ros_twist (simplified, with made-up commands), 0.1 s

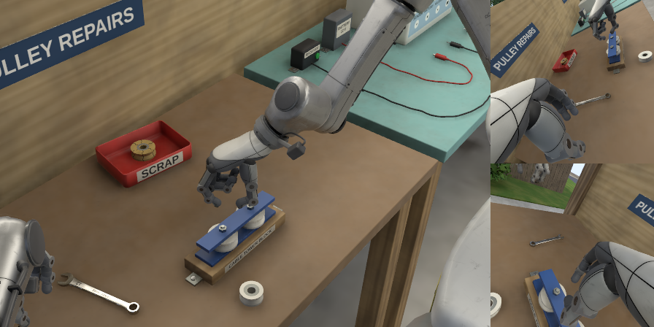R 560 -55 115, -3 13 -99, 79 61 5, 13, tips 16 30 122, 18 71 124, 7 47 80, -11 43 71. L 594 326 176, 0 -1 -100, -57 82 -1, 43, tips 14 -21 134, 26 -80 135, 7 -81 135, -11 -43 71. Base. Camera 11 574 861, 50 -61 -61, -77 -64 1

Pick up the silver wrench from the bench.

right_twist: {linear: {x: 0.000, y: -0.022, z: -0.002}, angular: {x: 0.02, y: 0.00, z: 0.00}}
right_gripper: {position: 0.013}
right_thumb: {thumb_x: 0.000, thumb_y: 0.000, thumb_z: 0.000}
right_index: {index_x: 0.000, index_y: 0.000, index_z: 0.000}
right_middle: {middle_x: 0.000, middle_y: 0.000, middle_z: 0.000}
right_ring: {ring_x: 0.000, ring_y: 0.000, ring_z: 0.000}
left_twist: {linear: {x: 0.000, y: -0.024, z: 0.007}, angular: {x: 0.02, y: 0.00, z: 0.00}}
left_gripper: {position: 0.043}
left_thumb: {thumb_x: 0.000, thumb_y: 0.000, thumb_z: 0.000}
left_index: {index_x: 0.000, index_y: 0.000, index_z: 0.000}
left_middle: {middle_x: 0.000, middle_y: 0.000, middle_z: 0.000}
left_ring: {ring_x: 0.000, ring_y: 0.000, ring_z: 0.000}
cmd_vel: {linear: {x: 0.000, y: -0.010}, angular: {z: -0.01}}
